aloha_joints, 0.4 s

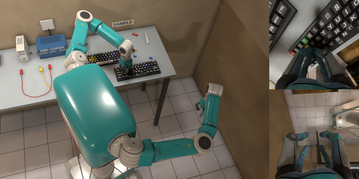R joints 74 39 -56 72 -103 98 107, 565 -210 932, 1 0 -100, -45 89 -1, 44, tips 0 -29 123, 29 0 124, 0 29 123, -29 0 123. L joints 62 76 -73 126 -99 75 47, 362 305 859, 0 -1 -100, 96 -28 1, 0, tips 0 6 124, 8 0 124, 0 -8 124, -7 0 124. Torso joints 425. Base. Camera -177 -582 2194, 32 45 -83, 86 -52 5
[1.089, 1.331, -1.278, 2.193, -1.733, 1.312, 0.827, 0.00, 0.000, 0.006, 0.124, 0.008, 0.000, 0.124, 0.000, -0.008, 0.124, -0.007, 0.000, 0.124, 1.295, 0.683, -0.971, 1.250, -1.794, 1.707, 1.867, 0.35, 0.000, -0.029, 0.123, 0.029, 0.000, 0.124, 0.000, 0.029, 0.123, -0.029, 0.000, 0.123, 0.425, 0.000, 0.000, 0.000]

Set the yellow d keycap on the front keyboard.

[1.108, 1.358, -1.249, 2.085, -1.664, 1.326, 0.731, 0.35, 0.000, 0.029, 0.123, 0.029, 0.000, 0.123, 0.000, -0.029, 0.123, -0.028, 0.000, 0.123, 1.296, 0.683, -0.970, 1.250, -1.794, 1.707, 1.867, 0.35, 0.000, -0.028, 0.123, 0.029, 0.000, 0.124, 0.000, 0.028, 0.123, -0.029, 0.000, 0.123, 0.426, 0.000, 0.000, -0.001]
